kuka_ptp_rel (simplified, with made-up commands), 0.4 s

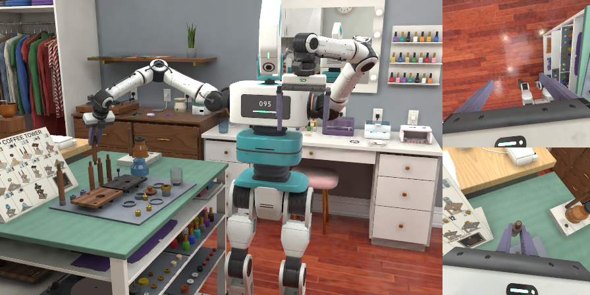R joints 11 117 -41 83 87 -76 109, 208 -785 190, -31 -47 -83, -83 55 -1, 21. L joints 138 25 -123 72 -47 97 -144, 497 195 375, 0 0 -100, 0 -100 0, 128. Torso joints 391. Base. Camera 1813 364 654, -92 -30 -25, -31 95 0

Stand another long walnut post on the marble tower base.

R: PTP_REL {A1 8.87, A2 6.92, A3 -17.11, A4 3.49, A5 7.11, A6 1.02, A7 7.28}
R: GRIP(15.1)
